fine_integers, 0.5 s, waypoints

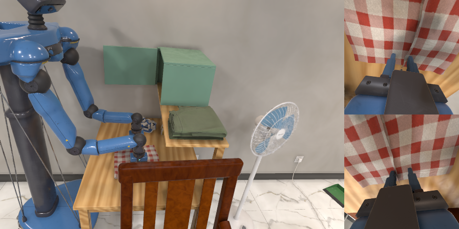R 518 -159 20, 0 0 -100, 99 11 0, 35. L 495 73 20, 0 0 -100, -99 -11 0, 34. Base. Camera 528 -1119 932, 14 87 -47, 99 -10 10
51844,-15925,1962,-20919,-23438,94,3452,49462,7315,2048,23420,-20893,57,3365,0,0,0

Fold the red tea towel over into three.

61794,-15316,3258,-21984,-22774,-418,3152,59505,8842,3418,24485,-20191,453,3365,5,-11,-1
